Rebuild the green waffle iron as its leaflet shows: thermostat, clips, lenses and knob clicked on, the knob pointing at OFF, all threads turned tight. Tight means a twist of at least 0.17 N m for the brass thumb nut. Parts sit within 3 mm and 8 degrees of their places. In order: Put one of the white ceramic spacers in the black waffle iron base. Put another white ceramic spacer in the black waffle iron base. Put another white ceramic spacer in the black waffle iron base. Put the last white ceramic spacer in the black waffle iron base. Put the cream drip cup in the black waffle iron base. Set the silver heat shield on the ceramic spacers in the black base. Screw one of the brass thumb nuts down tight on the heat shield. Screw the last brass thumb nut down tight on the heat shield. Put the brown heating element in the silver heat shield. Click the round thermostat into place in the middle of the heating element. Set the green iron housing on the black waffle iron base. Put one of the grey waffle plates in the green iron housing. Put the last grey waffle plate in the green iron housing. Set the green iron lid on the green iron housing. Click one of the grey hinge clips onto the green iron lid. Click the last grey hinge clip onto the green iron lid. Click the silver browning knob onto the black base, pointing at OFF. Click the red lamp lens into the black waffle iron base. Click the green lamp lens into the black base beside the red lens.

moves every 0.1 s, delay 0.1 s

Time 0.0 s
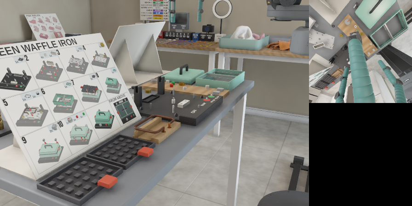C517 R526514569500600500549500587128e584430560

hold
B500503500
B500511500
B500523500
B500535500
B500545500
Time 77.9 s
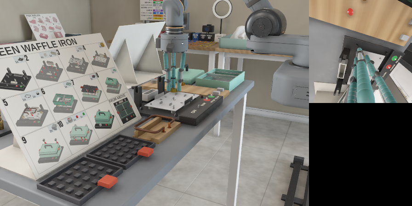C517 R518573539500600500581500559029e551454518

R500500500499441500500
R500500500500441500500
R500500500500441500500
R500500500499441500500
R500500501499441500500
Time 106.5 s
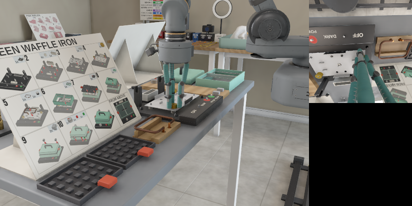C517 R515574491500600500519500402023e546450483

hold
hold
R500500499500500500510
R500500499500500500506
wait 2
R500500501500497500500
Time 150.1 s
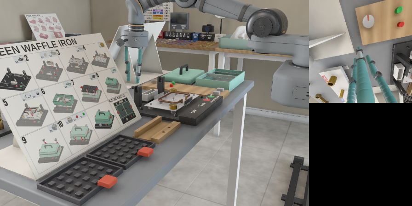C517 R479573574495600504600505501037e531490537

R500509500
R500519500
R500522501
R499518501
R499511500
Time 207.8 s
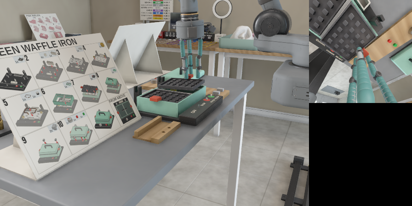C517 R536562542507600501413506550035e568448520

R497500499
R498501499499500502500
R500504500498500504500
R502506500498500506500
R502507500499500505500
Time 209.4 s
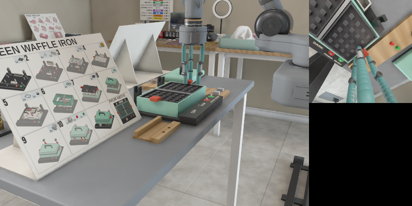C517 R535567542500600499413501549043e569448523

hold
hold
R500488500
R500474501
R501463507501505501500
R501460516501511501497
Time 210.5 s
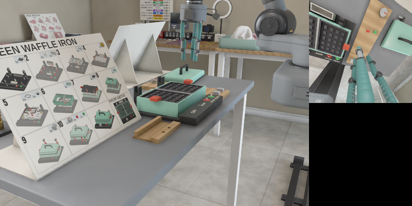C517 R536547562496600500446498584040e578446524

R500500551500535503500
R500500551501535503500
R501500550500534503500
R500500550500534504500
R500500551500535504500
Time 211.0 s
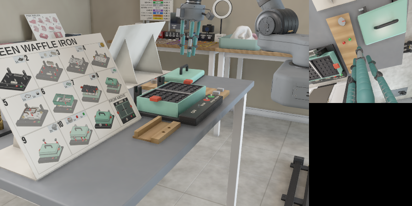C517 R537547586493600502501498600040e575453540

R500500551499535504500
R500500551499534504500
R501501551499534504500
R501502549499533505500
R500511539499527504500
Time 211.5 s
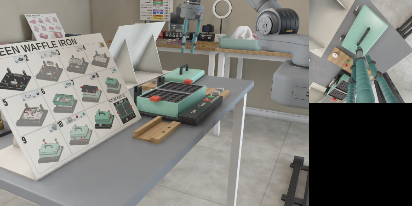C517 R538547612489599504561503579040e573466557

R499519528499518503500
R498521515500509502500
R499517506
R499509500
hold
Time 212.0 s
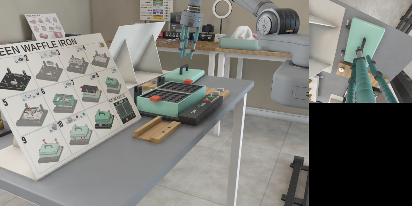C517 R538556625486599506581508558040e573479567

R499500500
hold
hold
R499509501
R498519502
R497524502500501500500
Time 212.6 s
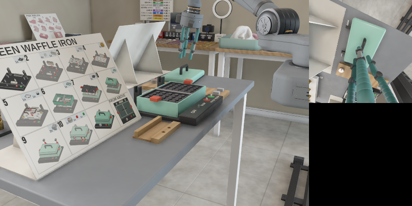C517 R538558625486599507581508558040e572479567

R496523501
R497520501
R498517501
R499510501
hold
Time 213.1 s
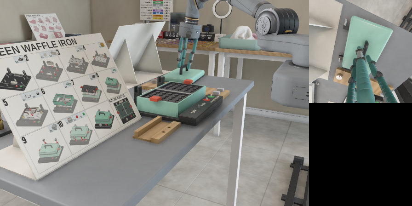C517 R536569626486599506582508557040e570483568

R500500500
R500500500500500500471
hold
hold
hold
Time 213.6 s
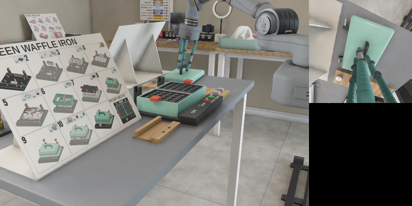C517 R536570626486599506582508557030e570484568

hold
hold
hold
hold
hold
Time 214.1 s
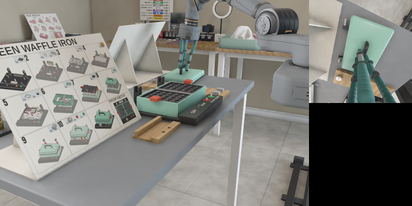C517 R536570626486599506582508557022e570484568

hold
R500487500
R500473500
R499457497
R499448492
R497446484
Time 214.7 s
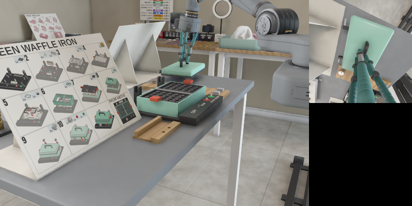C517 R536558625486599506582508557022e571481567

R495451475
R493460464
R493468456500501500500
R493477451
R493485448
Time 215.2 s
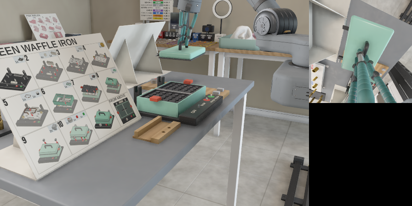C517 R533538609486599507582508556022e572463553

R492493446499501499500
R492496446
R492497446499501499500
R492497447499501500500
R492498447
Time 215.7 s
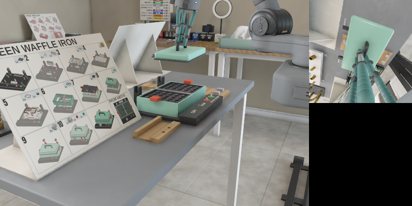C517 R528536584486599508583507555022e572449530

R493498447499501500500
R492498447
R492497447499501499500
R492497447
R492498447
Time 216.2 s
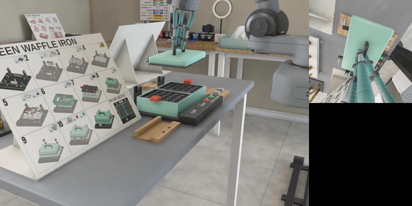C517 R523536556486599509584507553022e574444510

R493498448499501500500
R493498448
R492499448
R492501450499500500500
R494510461499501500500
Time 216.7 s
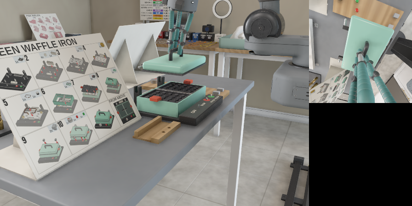C517 R517536525486599508585508552022e576442494

R497519475
R499522489
R500517497
R501508500
hold
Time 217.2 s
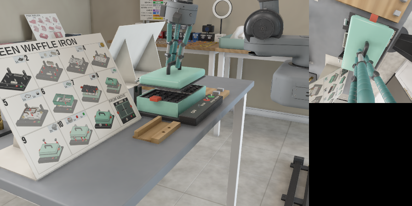C517 R515546515486599508586508551022e573442489

hold
hold
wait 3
R501502500
R502507500
R502511500
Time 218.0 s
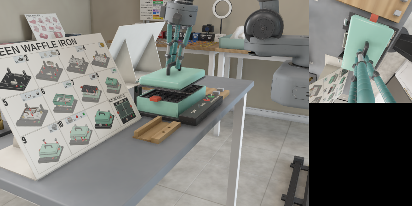C517 R515546515486599508586508551022e572442490

R501510500
R501505499
R501500499
hold
hold
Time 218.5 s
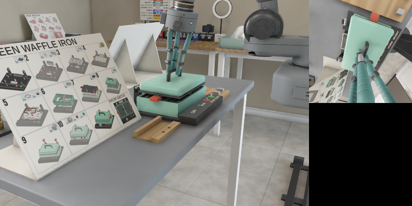C517 R516551516486599508586508551022e570442491

R501501500
R500504500
R500505500
R500504500
hold
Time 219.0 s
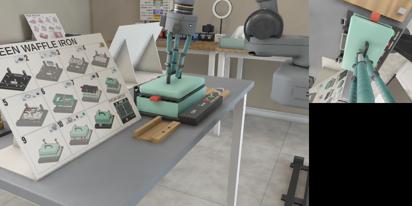C517 R516554516486599508586508551022e568443491

hold
hold
hold
R500500500500500500510
hold
hold
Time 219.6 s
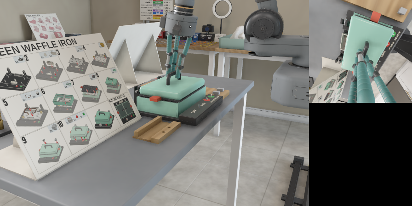C517 R515554516486599508586508551025e567443492

hold
hold
hold
R501488500
R502477501500499500507
R512474508501491498500
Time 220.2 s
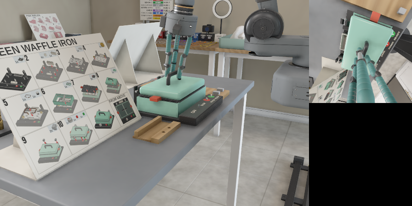C517 R516553516486599508586508551033e568443491

R524479517501482496500
R534488525501474495500
R539496529501470494500
R542500529501469494500
R541501529500469494500
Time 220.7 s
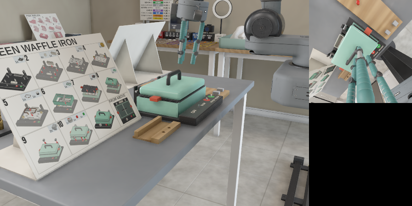C517 R529543525490599506563502577040e582442495

R541503529499468494500
R540507529499469494500
R536514526499473495500
R530522521499477496500
R522528515500482498500
